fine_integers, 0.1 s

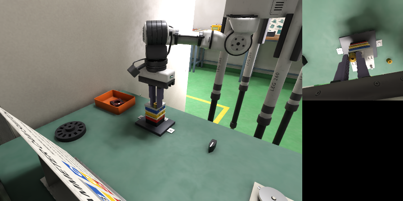R 691 69 110, -1 0 -100, 41 -91 0, 17. Base. Camera 945 510 390, -41 -78 -47, -88 48 -1
69110,6948,10989,-30715,-6532,93,1658,0,0,0

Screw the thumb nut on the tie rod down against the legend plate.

69105,6941,10992,-31345,1639,84,37,2,0,-1
